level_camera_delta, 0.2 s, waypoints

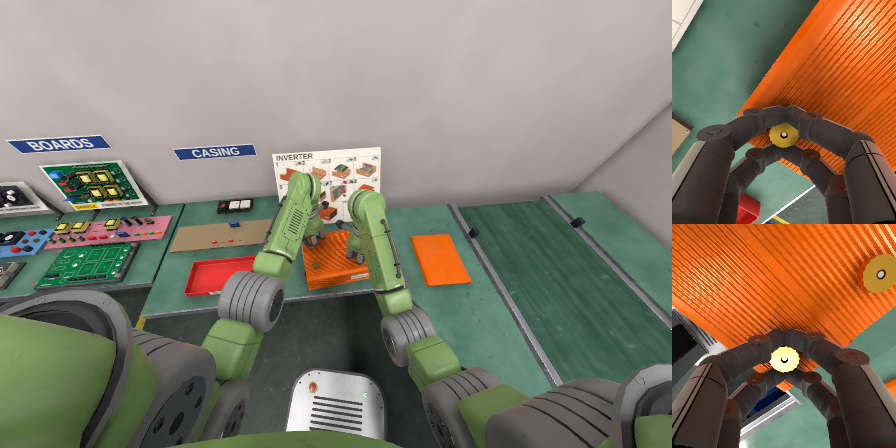R 77 666 384, 0 100 0, 53 0 85, 0, tips 19 -6 147, 18 7 147, -18 6 147, -18 -7 147. L -87 666 448, 0 100 0, 74 0 -67, 0, tips 19 6 145, 18 -5 145, -18 -6 146, -18 5 146. Base. Head 7 52. Camera 1589, 0 79 62, 100 0 0

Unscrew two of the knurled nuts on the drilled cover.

R500500500500496500500t500504498i500493497m500495498r500505498 L500500500500496500501t500491496i500513493m500515493r500487493 B500500500
